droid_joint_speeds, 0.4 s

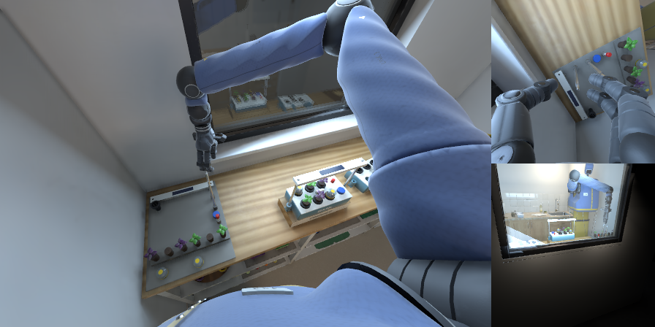R joints 105 18 -110 107 -72 9 21, 694 24 314, -1 0 -100, -92 39 0, 54, tips 0 -39 176, 15 38 178, -15 38 178. Torso joints 930. Base. Camera 136 -21 885, 66 -14 -74, -21 -98 0

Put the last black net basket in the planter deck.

[-0.17, -0.47, 0.01, -0.37, 0.04, -0.05, 0.13, 0.64, 0.000, 0.000, 0.000, 0.000, 0.000, 0.000, 0.000, 0.000, 0.000, 0.002, 0.000, 0.000, 0.000]
